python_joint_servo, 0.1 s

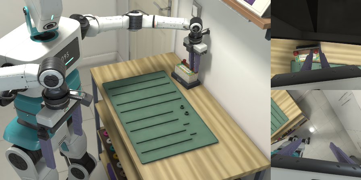R joints -12 127 32 104 -51 95 -150, 371 -347 406, 0 0 -100, 0 -100 0, 128. L joints 63 63 -56 49 -108 85 -139, 488 635 106, 5 7 -100, 85 -53 0, 27. Torso joints 391. Base. Camera 837 -897 1149, -32 72 -61, 91 41 0
right.servo_j([-0.202, 2.220, 0.552, 1.808, -0.884, 1.664, -2.620])
right.gripper.move(0.128)
left.servo_j([1.101, 1.095, -0.986, 0.857, -1.891, 1.485, -2.429])
left.gripper.move(0.027)
torso.move(0.391)
base.move(0.000, 0.000, 0.000)

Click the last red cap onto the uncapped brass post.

right.servo_j([-0.201, 2.218, 0.551, 1.810, -0.885, 1.663, -2.620])
left.servo_j([1.106, 1.099, -0.985, 0.864, -1.891, 1.493, -2.426])
